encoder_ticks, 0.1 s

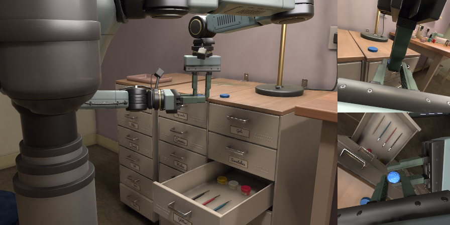R joints 88 64 -99 110 86 -80 -144, 409 -320 341, -1 1 -100, -18 98 2, 29. L joints 39 -13 -69 57 -43 18 74, 407 -318 326, 17 -98 0, -98 -17 1, 30. Torso joints 94. Camera -591 -284 530, 97 7 -25, 7 -100 -1
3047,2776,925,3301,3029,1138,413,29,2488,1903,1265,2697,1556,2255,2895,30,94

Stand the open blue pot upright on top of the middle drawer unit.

3047,2777,925,3300,3029,1138,411,23,2488,1905,1264,2700,1556,2254,2896,49,94
